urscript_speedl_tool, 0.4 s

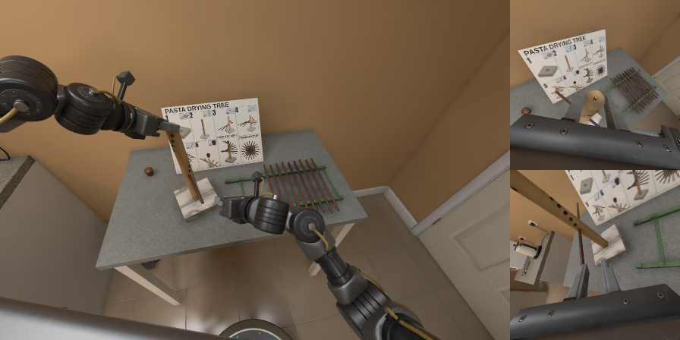R -99 534 355, -66 52 55, 75 51 42, 24. L -242 353 487, 41 64 65, 85 0 -53, 35. Base. Head 8 48. Camera 746, 0 74 67, 100 0 0

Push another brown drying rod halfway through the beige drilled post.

speedl(in_tool([-0.005, 0.216, -0.091, -0.28, 0.05, -0.10]), a=5) # right
rq_move(207) # right
speedl(in_tool([0.000, 0.000, 0.000, 0.00, 0.00, 0.00]), a=5) # left
rq_move(255) # left
set_base([0.000, 0.000, 0.000])
set_head([0.00, 0.00])
